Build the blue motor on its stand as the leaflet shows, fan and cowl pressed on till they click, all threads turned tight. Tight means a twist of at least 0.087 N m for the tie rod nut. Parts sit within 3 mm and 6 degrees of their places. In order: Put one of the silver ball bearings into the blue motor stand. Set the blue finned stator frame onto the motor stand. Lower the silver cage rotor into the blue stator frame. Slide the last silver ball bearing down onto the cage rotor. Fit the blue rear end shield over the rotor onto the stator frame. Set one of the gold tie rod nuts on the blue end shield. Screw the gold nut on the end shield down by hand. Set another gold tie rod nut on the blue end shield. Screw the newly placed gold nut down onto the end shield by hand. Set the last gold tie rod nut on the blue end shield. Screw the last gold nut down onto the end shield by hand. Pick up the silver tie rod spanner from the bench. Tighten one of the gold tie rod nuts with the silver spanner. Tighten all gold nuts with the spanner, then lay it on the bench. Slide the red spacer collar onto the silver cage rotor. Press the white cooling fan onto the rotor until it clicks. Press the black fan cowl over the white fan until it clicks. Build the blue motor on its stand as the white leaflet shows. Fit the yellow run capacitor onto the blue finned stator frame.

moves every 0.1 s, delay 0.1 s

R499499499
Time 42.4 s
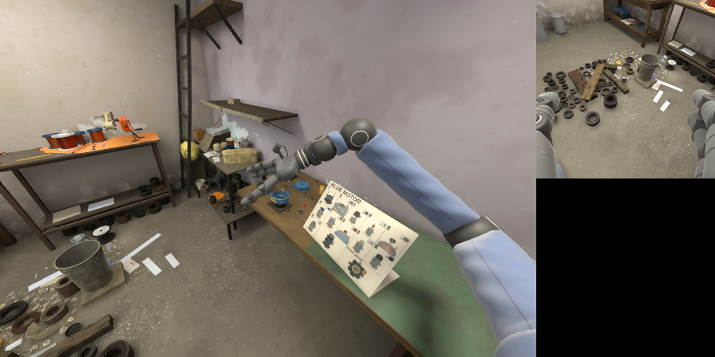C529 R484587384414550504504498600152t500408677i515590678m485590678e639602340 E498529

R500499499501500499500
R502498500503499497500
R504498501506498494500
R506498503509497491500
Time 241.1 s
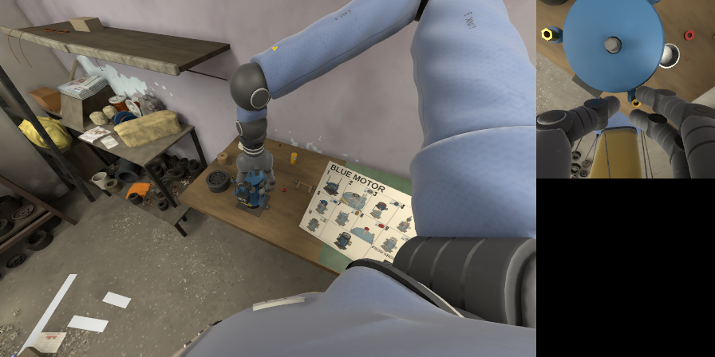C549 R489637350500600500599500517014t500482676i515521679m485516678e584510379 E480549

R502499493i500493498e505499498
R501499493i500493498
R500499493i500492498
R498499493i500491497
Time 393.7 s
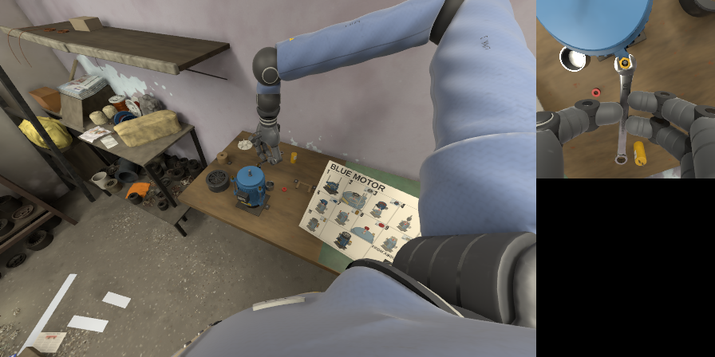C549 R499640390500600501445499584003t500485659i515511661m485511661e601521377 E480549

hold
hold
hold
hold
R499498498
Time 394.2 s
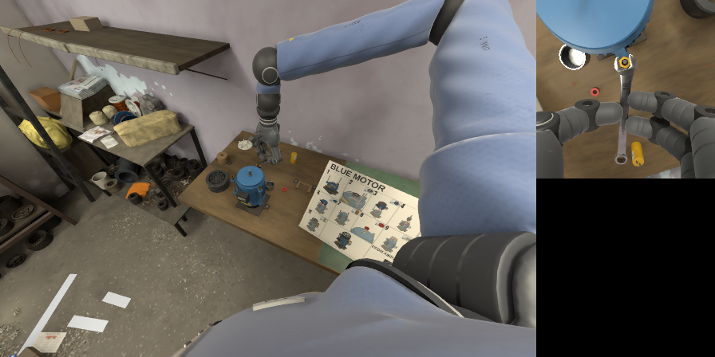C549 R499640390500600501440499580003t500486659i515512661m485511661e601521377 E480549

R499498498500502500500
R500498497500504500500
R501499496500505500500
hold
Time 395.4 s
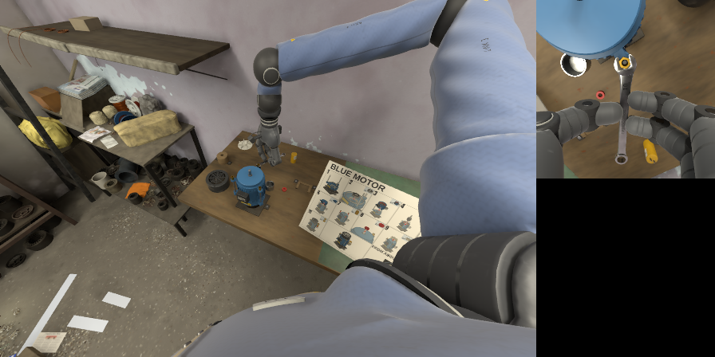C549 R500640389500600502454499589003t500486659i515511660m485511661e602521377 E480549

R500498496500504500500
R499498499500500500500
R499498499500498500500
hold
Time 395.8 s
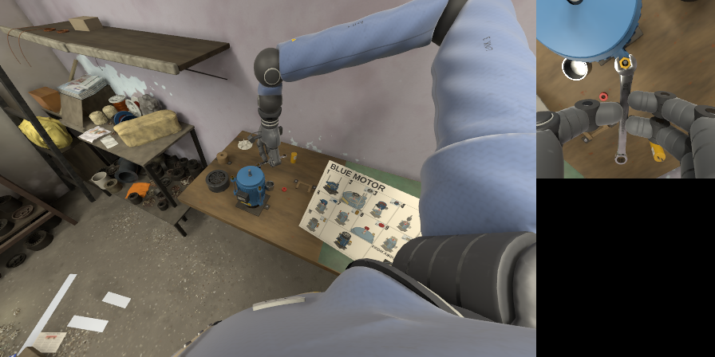C549 R500640388500600501457499590003t500486659i515511661m485511661e602521377 E480549

hold
hold
hold
R500499497500502499500e499498500
R500499497499505499500e500494499
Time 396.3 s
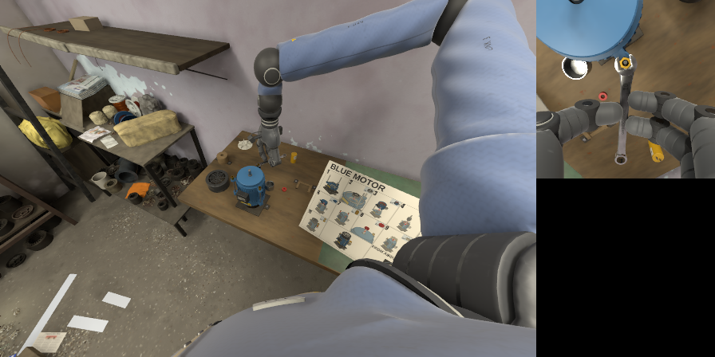C549 R500640388501600501458499591003t500486659i515512660m485511661e601520377 E480549

R500499497499504500500
hold
hold
hold
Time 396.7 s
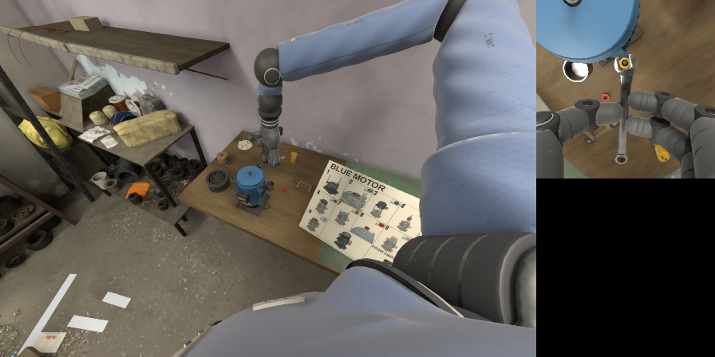C549 R501640388500600500461500592003t500486659i515512660m485511661e601519376 E480549

R499498499500498500500
R499498500500496500500
R498499500501496499500
R498499500501496499500
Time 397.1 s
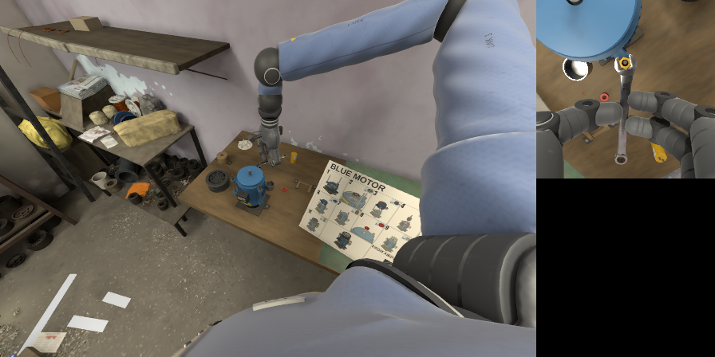C549 R500640388501600501458500591003t500486659i515512660m485511661e601519377 E480549

R499498499500497500500
hold
hold
R499499499
R500499499
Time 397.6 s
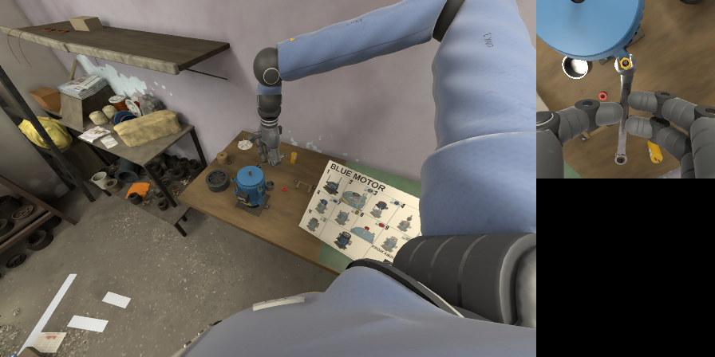C549 R500640388501600501455500589003t500486659i515512661m485511661e601519377 E480549

R501499500
R501498501
R502498501
R502498501
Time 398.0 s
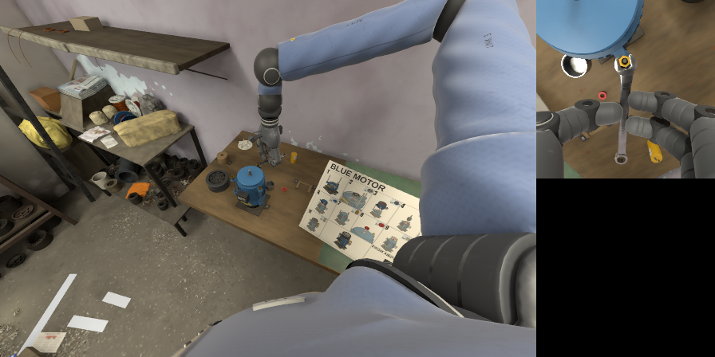C549 R501640389501600501455500589003t500486659i515512661m485511661e602519376 E480549

R502499501
R503499502
R503498503
R503498503
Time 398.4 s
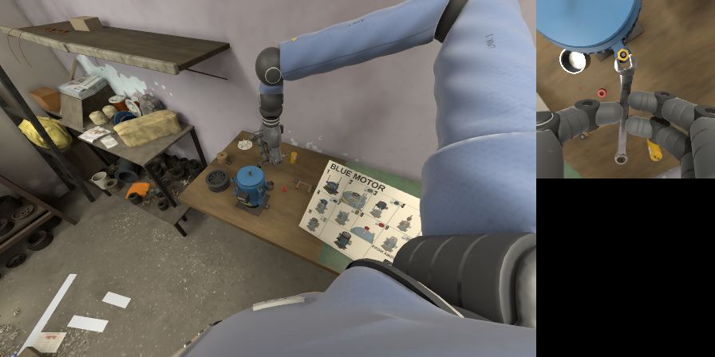C549 R502640390501600501455500589003t500486659i515512661m485511661e603519376 E480549

R503498502
Rt500503498m500497498
hold
R500499499
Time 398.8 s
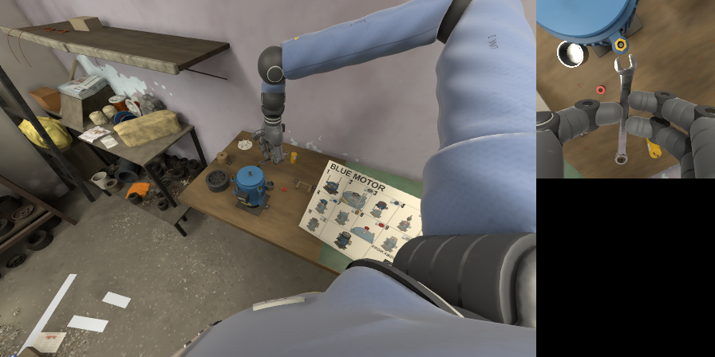C549 R503640392501600501455500589003t500486659i515512661m485511661e604520376 E480549

hold
hold
hold
R497498500500496500500e498498500
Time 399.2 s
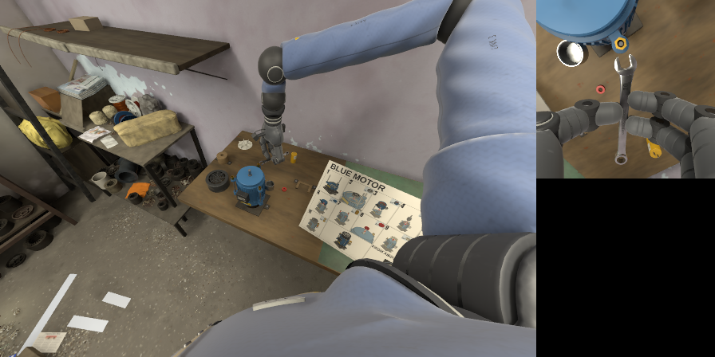C549 R504640392501600501455500589003t500485659i515512661m485511661e604520376 E480549

R495498502500491500500e496497501
R493499505500486500500e494499502
R491499506500481500500
R489499507501477500500
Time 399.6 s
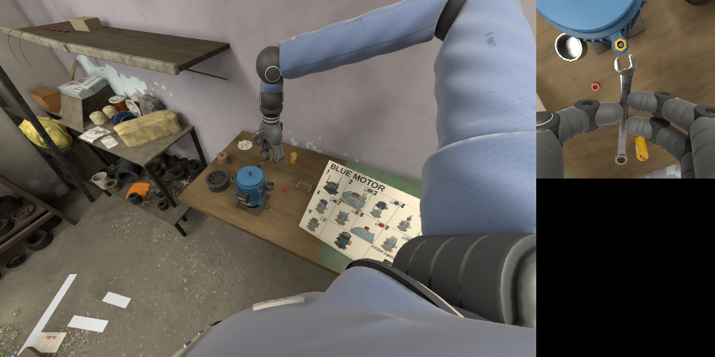C549 R501640394500600500438500578003t500485659i515512661m485511661e601518376 E480549

R487499508501475500500
R486499506500475500500e486496504
R485499505500475500500
R485498503501474500500
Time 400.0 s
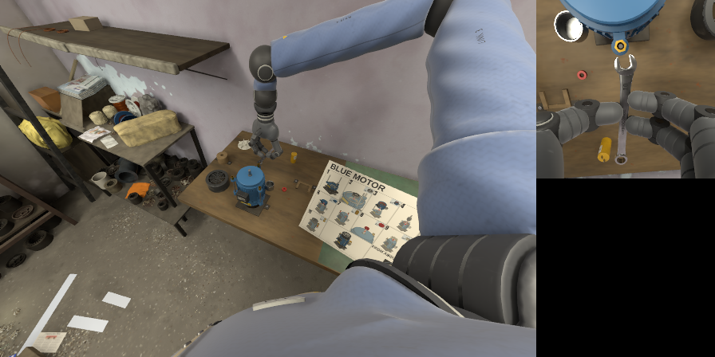C549 R495640398500600500413500549003t500485659i515512661m485511661e594516378 E480549

R485499502501475500500
R486499501500478500500e486497503
R488499500500481500500
R491498499500486500500
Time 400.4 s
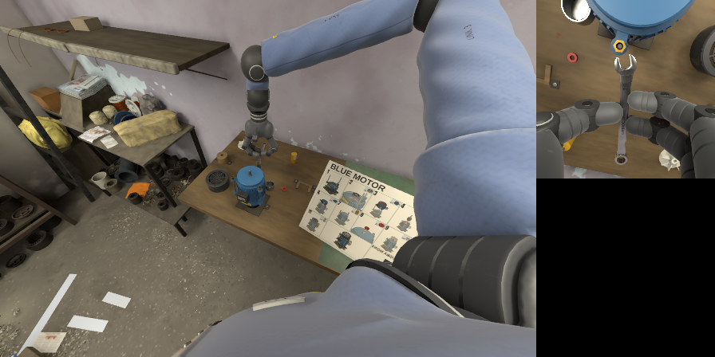C549 R490640399500600500401500517003t500485659i515512661m485511661e588514379 E480549

R494498498500491500500
R497499498500496500500
R499499499
hold
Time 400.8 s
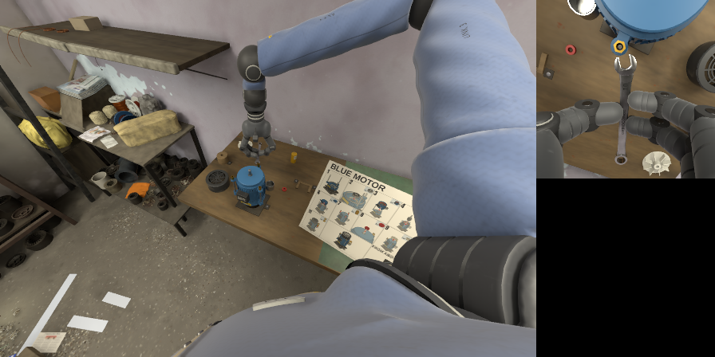C549 R488640399500600500400500508003t500485659i515512661m485511661e587514380 E480549

hold
hold
R500497497500499500500
R500496496
R500496496
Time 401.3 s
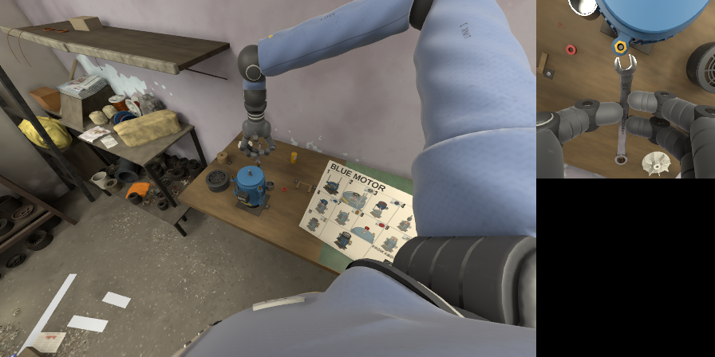C549 R488640398500600500400500507003t500485659i515512661m485511661e587514380 E480549

hold
R500498497
hold
R500499497
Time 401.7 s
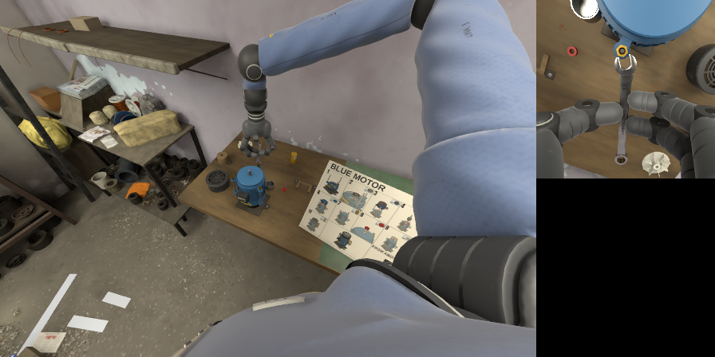C549 R489640398500600500400500507003t500485659i515512661m485511661e588514379 E480549

hold
R500498497
R500498497
R500498496
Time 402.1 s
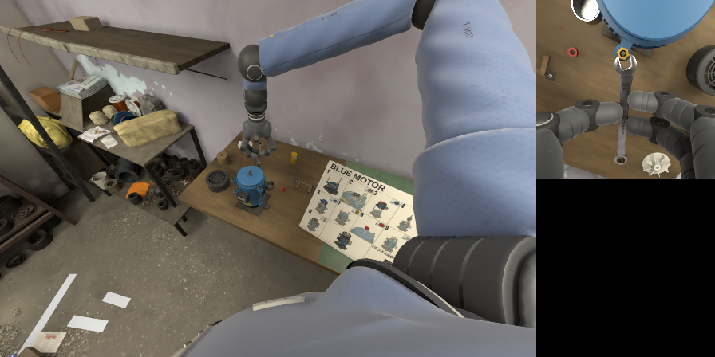C549 R489640397500600500400500508003t500485659i515512661m485511660e588514379 E480549

R500498494
R500498494
R501499494
hold
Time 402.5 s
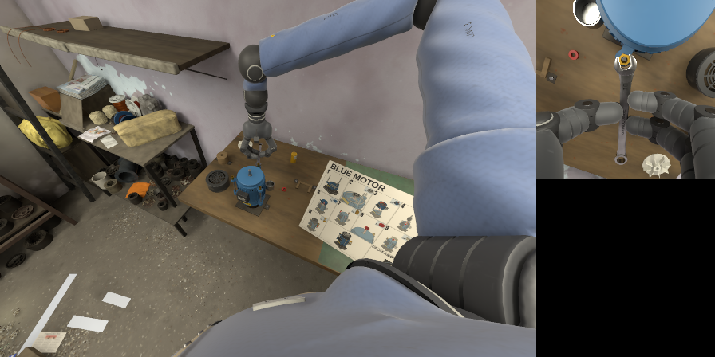C549 R489640395500600500400500508003t500485659i515512661m485511660e589514379 E480549

hold
hold
R501498497500503499500
R503498497500507499500
R504499497500509500500e505501499
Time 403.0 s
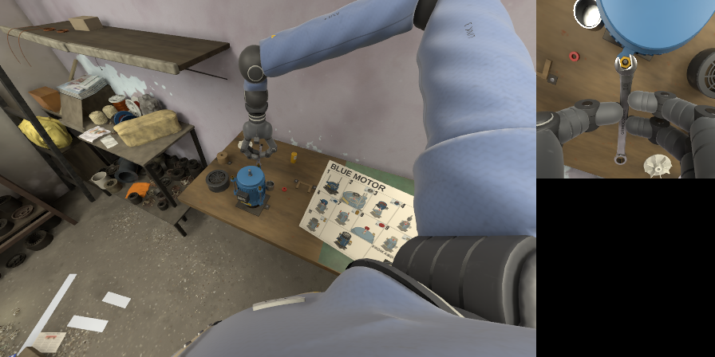C549 R490640395500600500401500511003t500485659i515511661m485511660e589514379 E480549

R504499497500509500500
hold
hold
R500498498
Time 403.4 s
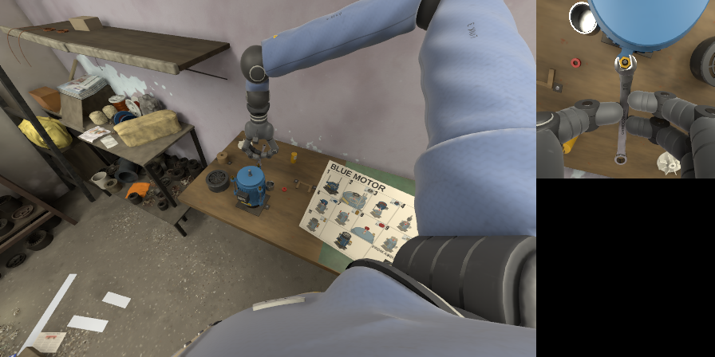C549 R491640395500600500402500521003t500485659i515512661m485511660e590514379 E480549

hold
R500498498500501500500
R502498498500504500500
R503498497501507500500
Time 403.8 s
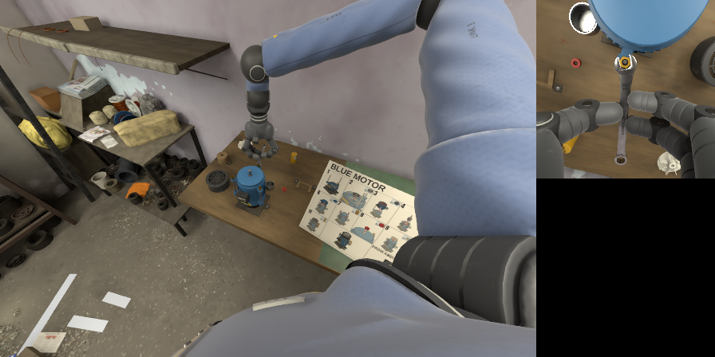C549 R491640395500600500402500522003t500485659i515511661m485511660e591514379 E480549

R504498497501508500500
R504499497500508500500
hold
hold
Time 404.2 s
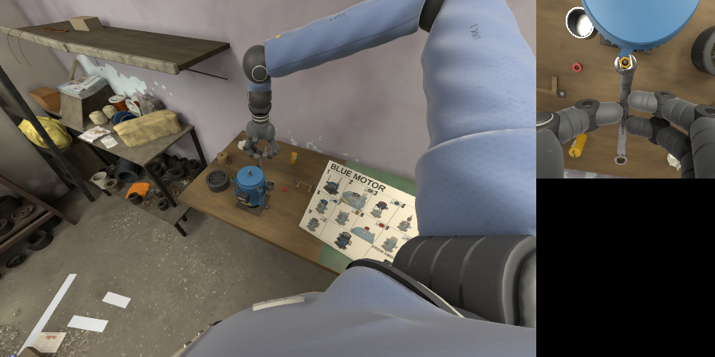C549 R493640394500600501405500533003t500485659i515512661m485511660e592515378 E480549

R500498498
hold
R500499498500501500500
R501499498500503500500
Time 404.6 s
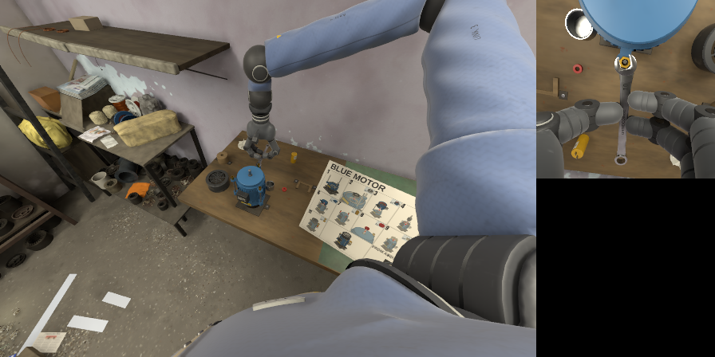C549 R493640394500600500406500533003t500485659i515512661m485511660e593515378 E480549

R503498498500505500500
R503498498500506500500
R503499498500507500500
hold
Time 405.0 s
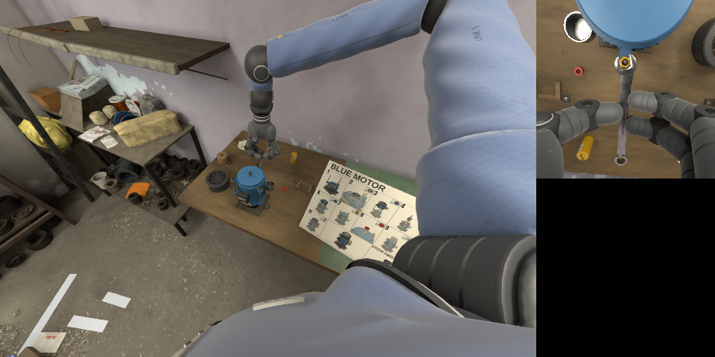C549 R494640394500600500408500540003t500485659i515512661m485511660e594516378 E480549

hold
hold
R501499498500502500500
R502499498500505500500
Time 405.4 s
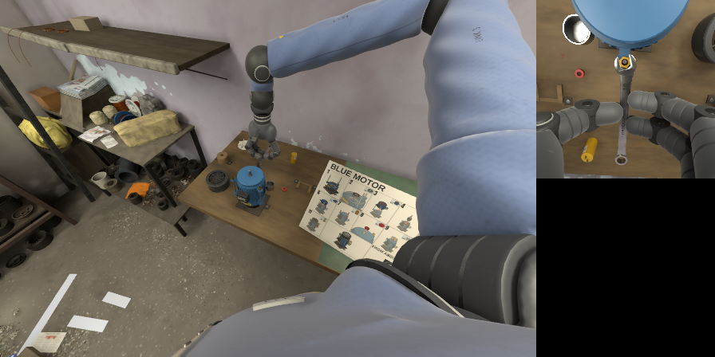C549 R494640394500600500409499542003t500485659i515512661m485511660e595516378 E480549

R503499498500505499500t500503499i500496498
R503499498500505499500
hold
hold
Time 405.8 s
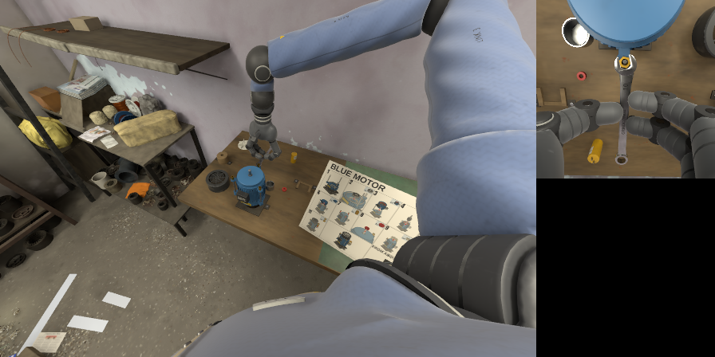C549 R495640394500600500413500549003t500486659i515512661m485511661e595516378 E480549

hold
R502499498500502500500
R503499498500505501500e505501498
R503499498500505501500
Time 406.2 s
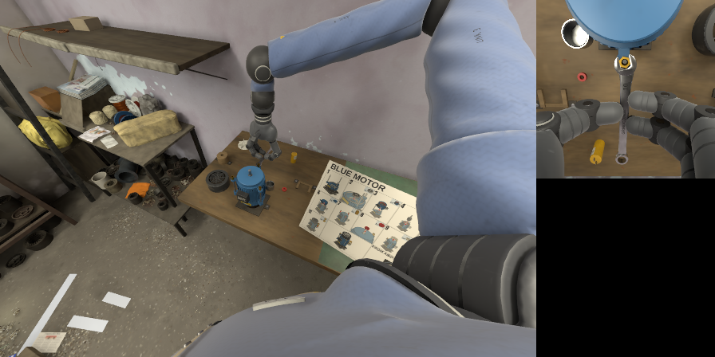C549 R495640394500600500414500551003t500486659i515512661m485511661e596516378 E480549

R503498498501505500500
hold
hold
hold
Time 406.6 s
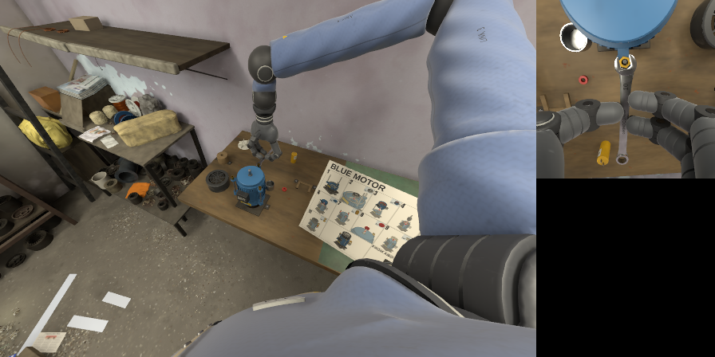C549 R496640393500600501417499555003t500486659i515512661m485512661e596516378 E480549

R502499499499502500500
R502499498499504499500
R503499498500505499500
R503499498500505500500
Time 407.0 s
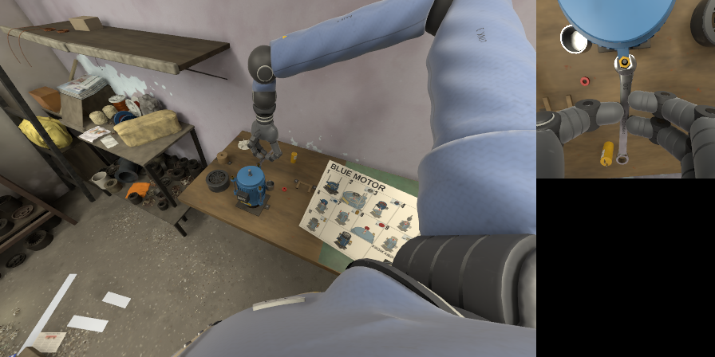C549 R496640393500600500419500559003t500486659i515512661m485512661e596516378 E480549

hold
hold
hold
R502499498501505500500
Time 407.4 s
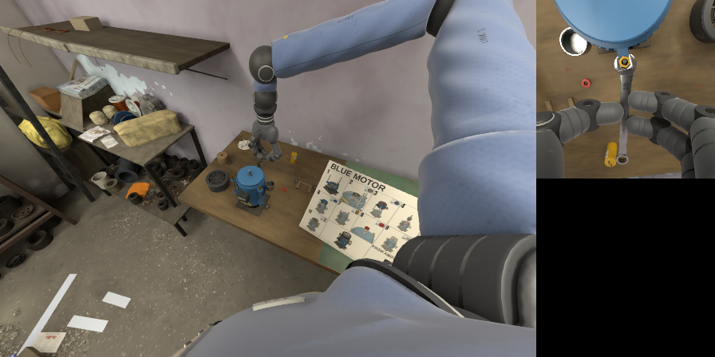C549 R497640393500600500421500561003t500486659i515512661m485512661e597517378 E480549

R504499497501508500500
R503499497500506500500
R502499498
hold
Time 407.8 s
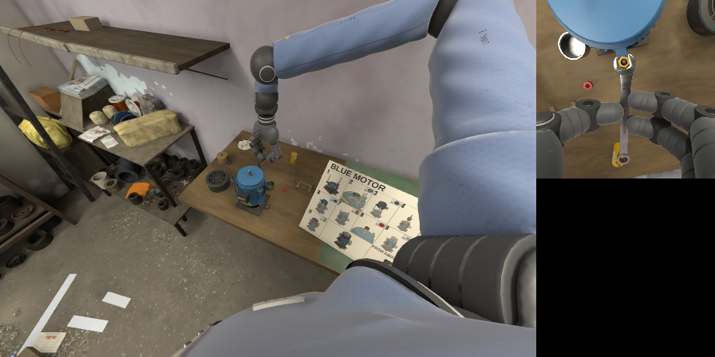C549 R497640392500600500426500567003t500486659i515512661m485512661e598517377 E480549

hold
R503499498500504499500
R504499497501507499500
R503499497501505499500
hold
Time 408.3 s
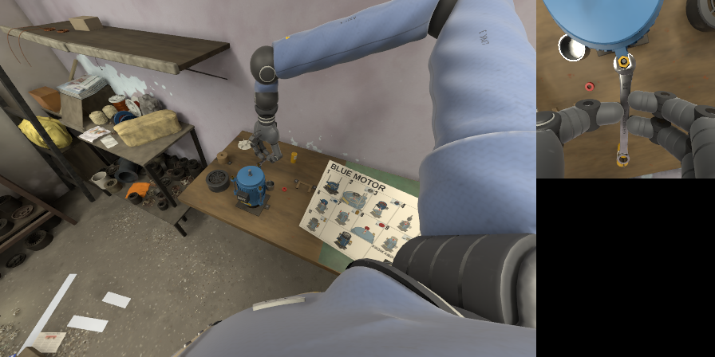C549 R498640392500600501430500572003t500486659i515512661m485512661e598517377 E480549

hold
R503499497499504500500
R504499496499507501500
R504499496499506501500
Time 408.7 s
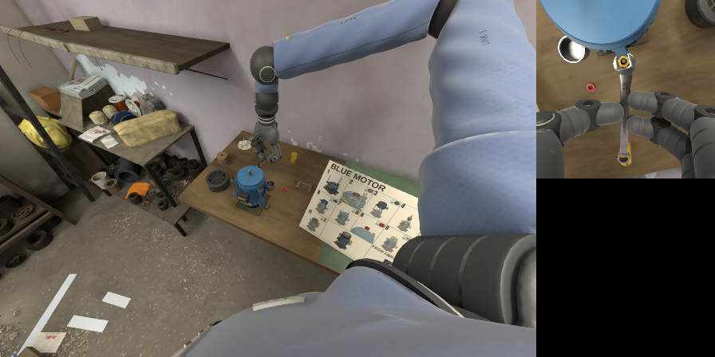C549 R499640392500600500433500575003t500486659i515512661m485512661e600518377 E480549

hold
hold
R501499498500500499500
hold
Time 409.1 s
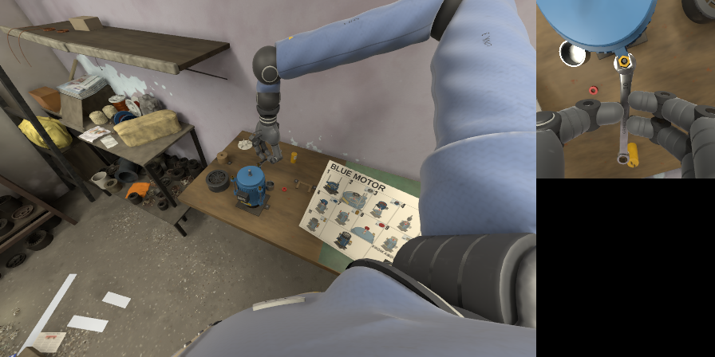C549 R499640391500600500436500577003t500486659i515512661m485512661e600518377 E480549

hold
R502499497501504500500e503500499
R503500495501507500500e504500499
R503499496500505500500
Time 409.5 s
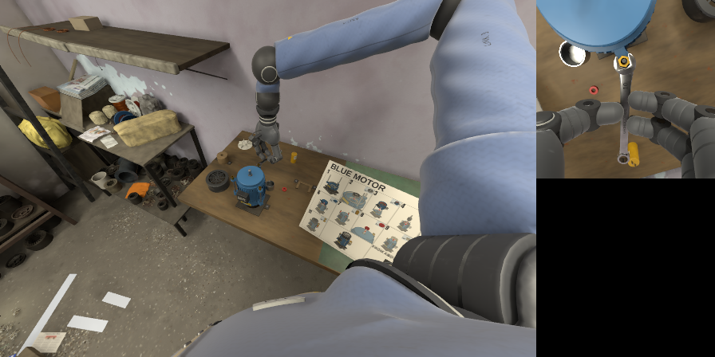C549 R499640391500600501439500579003t500486659i515512661m485512661e600518377 E480549

R502499497
hold
hold
R502499496500503500500
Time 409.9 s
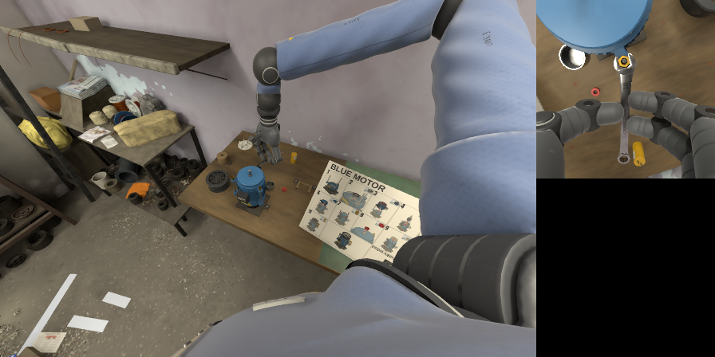C549 R499640391500600500441500581003t500486659i515512661m485512661e600518377 E480549

R502499496500505500500
R502500496500504499500
hold
hold
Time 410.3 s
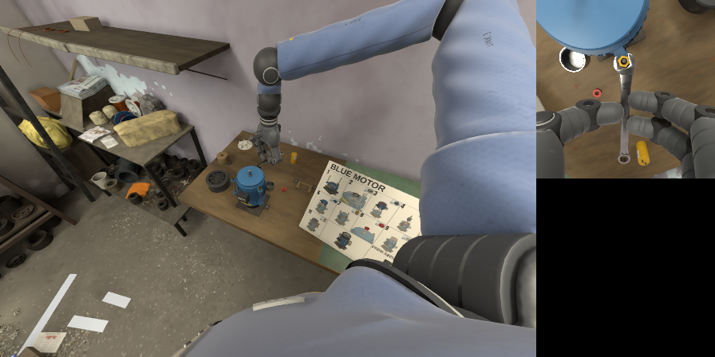C549 R500640390500600501445500584003t500486659i515512661m485512661e600518377 E480549

R501499496500503500500
R502499495500505501500
hold
hold
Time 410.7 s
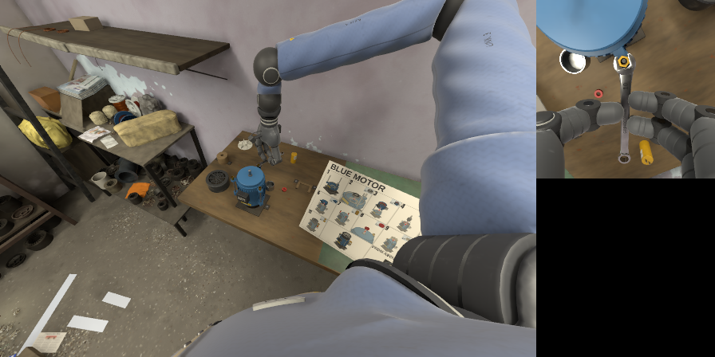C549 R500640389499600500449499586003t500486659i515512661m485512661e602519376 E480549

hold
R501499496500503499500
R501499495499505499500
hold
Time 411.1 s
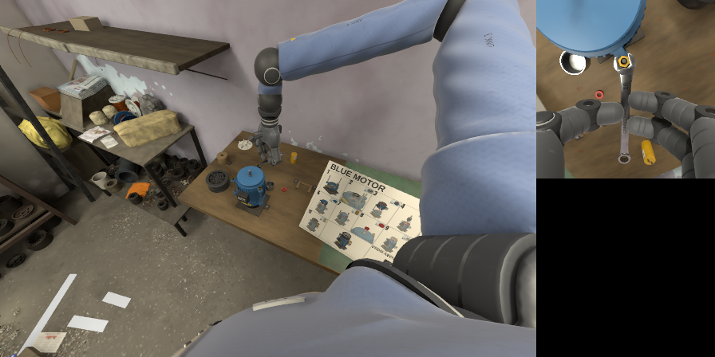C549 R500640389500600500452500588003t500487659i515512661m485513661e601519376 E480549

R501499496500501500500
hold
hold
R501499496500503500500
